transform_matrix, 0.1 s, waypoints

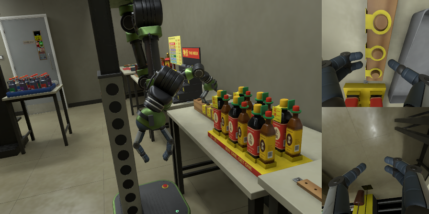R -40 -641 196, -3 -21 -98, 99 -17 1, 42, tips 0 -30 145, 12 29 147, -12 29 146. L 502 26 112, 5 0 -100, 100 -3 5, 52, tips 0 35 131, 12 -34 133, -12 -34 133. Base. Camera -157 -1247 536, 23 93 -29, 96 -27 -10
right matrix: 0.164 0.986 -0.025 -0.040 0.964 -0.166 -0.210 -0.641 -0.211 0.010 -0.977 0.196; gripper: 0.042; thumb: 0.000 -0.030 0.145; index: 0.012 0.029 0.147; middle: -0.012 0.029 0.146
left matrix: 0.032 0.998 0.046 0.502 0.999 -0.032 -0.003 0.026 -0.002 0.046 -0.999 0.112; gripper: 0.052; thumb: 0.000 0.035 0.131; index: 0.012 -0.034 0.133; middle: -0.012 -0.034 0.133
base: 0.000 0.000 0.000

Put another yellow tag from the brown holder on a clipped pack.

right matrix: 0.163 0.986 -0.027 -0.040 0.964 -0.166 -0.208 -0.641 -0.210 0.008 -0.978 0.196; thumb: 0.000 -0.029 0.145
left matrix: 0.032 0.998 0.048 0.501 0.999 -0.032 0.002 0.026 0.003 0.048 -0.999 0.084; gripper: 0.051; thumb: 0.000 0.034 0.132; middle: -0.012 -0.033 0.132
